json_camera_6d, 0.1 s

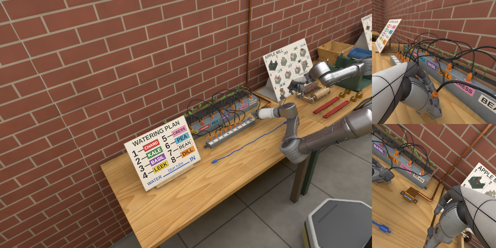R 697 -181 1502, 12 79 60, -55 -45 70, 18, tips 16 26 122, 17 75 124, 7 47 80, -11 43 71. L 464 -64 1559, -17 11 98, 98 -9 18, 1, tips 18 -38 122, 20 -63 123, 7 -49 67, -11 -47 60. Base. Camera 1003, -12 -79 -60
{"right": {"position": [0.697, -0.181, 1.502], "rotation": [-0.830, 0.409, -0.380, -0.546, -0.452, 0.705], "gripper": 0.018, "thumb": [0.016, 0.026, 0.122], "index": [0.017, 0.075, 0.124], "middle": [0.007, 0.047, 0.080], "ring": [-0.011, 0.043, 0.071]}, "left": {"position": [0.464, -0.064, 1.559], "rotation": [-0.112, -0.989, 0.095, 0.980, -0.094, 0.176], "gripper": 0.001, "thumb": [0.018, -0.038, 0.122], "index": [0.020, -0.063, 0.123], "middle": [0.007, -0.049, 0.067], "ring": [-0.011, -0.047, 0.060]}, "base": [0.000, 0.000, 0.000]}

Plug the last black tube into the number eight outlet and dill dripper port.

{"right": {"position": [0.697, -0.182, 1.502], "rotation": [-0.830, 0.408, -0.381, -0.546, -0.452, 0.705], "gripper": 0.018, "thumb": [0.016, 0.026, 0.122], "index": [0.017, 0.075, 0.124], "middle": [0.007, 0.047, 0.080], "ring": [-0.011, 0.043, 0.072]}, "left": {"position": [0.458, -0.068, 1.558], "rotation": [-0.254, -0.965, 0.068, 0.934, -0.226, 0.277], "gripper": 0.000, "thumb": [0.024, -0.061, 0.111], "index": [0.023, -0.042, 0.111], "middle": [0.007, -0.049, 0.067], "ring": [-0.011, -0.047, 0.060]}, "base": [0.000, 0.000, 0.000]}
